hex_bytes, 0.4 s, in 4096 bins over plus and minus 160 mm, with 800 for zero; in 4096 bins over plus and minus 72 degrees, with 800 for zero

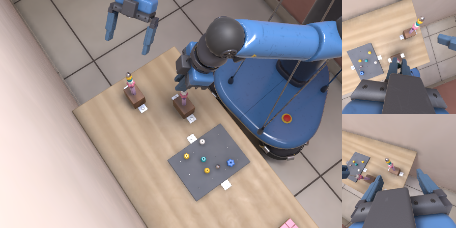R -125 809 461, -28 72 -63, -92 0 40, 94. L 14 810 347, -36 93 -2, -8 -1 100, 13. Base. Camera 1002, -1 95 31, 100 2 0

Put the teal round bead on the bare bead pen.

8008008008008008000007EF7FD835812802807FFF800800800
